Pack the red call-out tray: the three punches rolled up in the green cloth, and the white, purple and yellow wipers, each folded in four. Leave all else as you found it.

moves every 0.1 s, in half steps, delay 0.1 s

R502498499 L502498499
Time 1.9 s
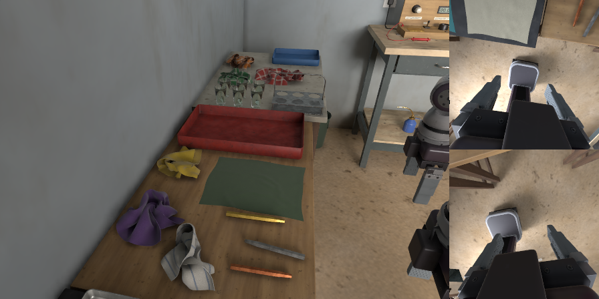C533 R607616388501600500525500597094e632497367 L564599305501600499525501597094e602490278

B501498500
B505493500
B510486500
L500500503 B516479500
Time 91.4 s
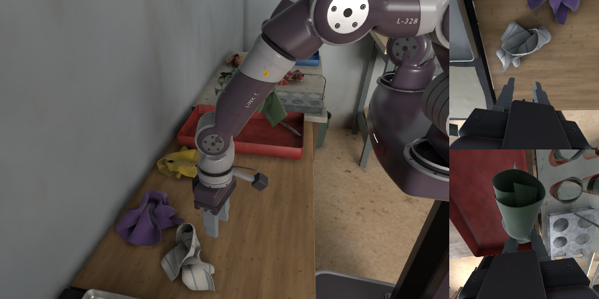C533 R541617541502600497521503598029e574512505 L493626367500600500542500591040e538515365

R506454476496494493500
R503462466498488492500
R501476456500482492500
R501486450500478494500
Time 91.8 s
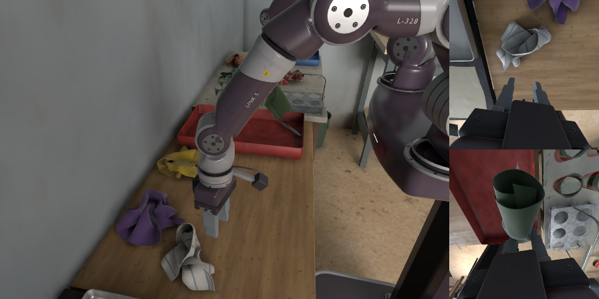C533 R542608536508600494516504599029e575507501 L493626367500600500542500591040e538515365

R500492444501476496500
R499494442502474493500
R497494443502474493500
R497494441502474493500
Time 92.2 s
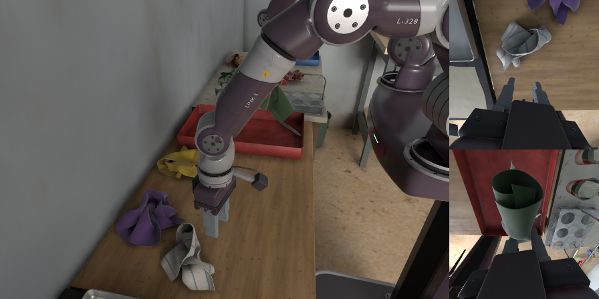C533 R541607525513599498499502600029e573502494 L493626367500600500542500591040e538515365

R497494443503474495500
R497494443503476495500
R499494442502474493500
R497494443502474493500
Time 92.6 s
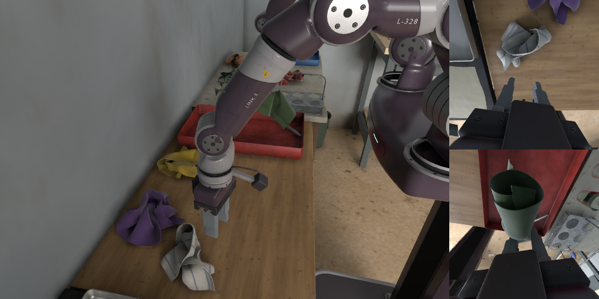C533 R540607513517598503480500598029e571499485 L493626367500600500542500591040e538515365

R497494443503474495500
R497494443503474495500
R498496445502476493500
R498500445502476493500
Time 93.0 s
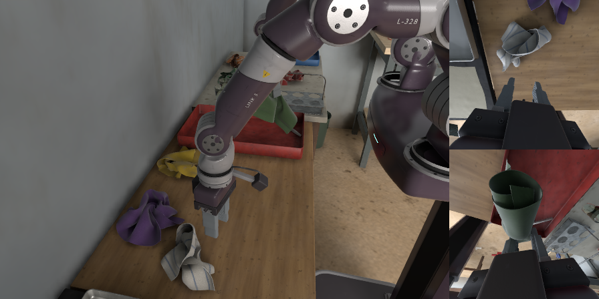C533 R540606502520598509463499593029e569497477 L493626367500600500542500591040e538515365

R496504445505476495500
R495506448507476494500
R495510450507478494500
R495514450507478494500
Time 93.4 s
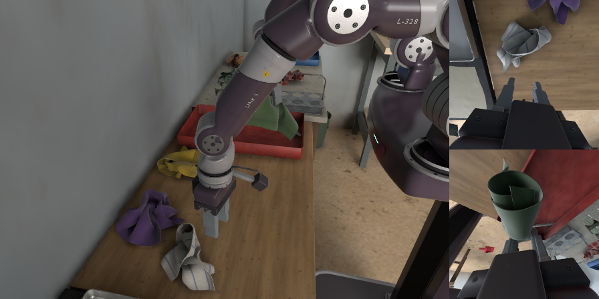C533 R538607491522596516447498585029e566497468 L493626367500600500542500591040e538515365

R495516448507478494500
R495516448507478494500
R495516450507480494500
R495516450507478494500
